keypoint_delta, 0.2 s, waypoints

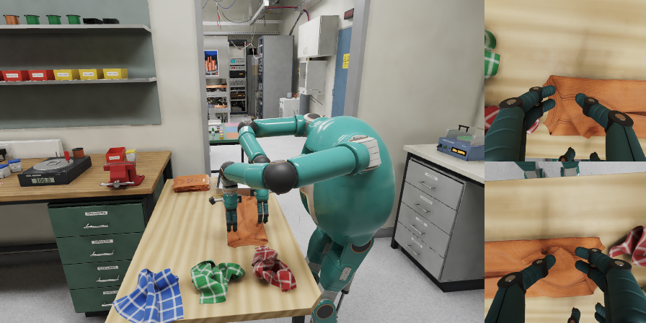R 69 589 1015, 0 100 0, 10 0 -100, 29, tips 0 -23 145, 12 23 146, -12 23 147. L -53 594 964, 0 100 1, -9 -1 100, 29, tips 0 24 146, 12 -23 146, -12 -22 147. Base. Camera 668, -1 32 95, 100 2 0

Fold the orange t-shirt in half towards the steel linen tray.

R502505473500501504501501495t500500500i500499500m500500500 L502505501498500504499500495t500500500i500500500m500500500 B500500500
